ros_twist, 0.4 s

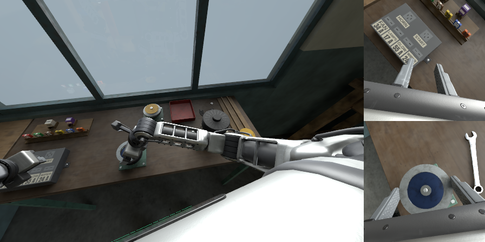R 399 115 856, 24 52 -82, 91 -42 -1, 99. L 410 405 926, 52 27 -81, 45 -89 0, 42. Base. Head -20 52. Camera 111 -26 1344, 58 -21 -79, -34 -94 0

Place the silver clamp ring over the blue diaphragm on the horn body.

right_twist: {linear: {x: -0.002, y: -0.001, z: -0.040}, angular: {x: 0.00, y: 0.00, z: 0.00}}
right_gripper: {position: 0.089}
left_twist: {linear: {x: 0.000, y: 0.000, z: 0.000}, angular: {x: 0.00, y: 0.00, z: 0.00}}
left_gripper: {position: 0.042}
cmd_vel: {linear: {x: 0.000, y: 0.000}, angular: {z: 0.000}}
head: {pan: 0.00, tilt: 0.00}
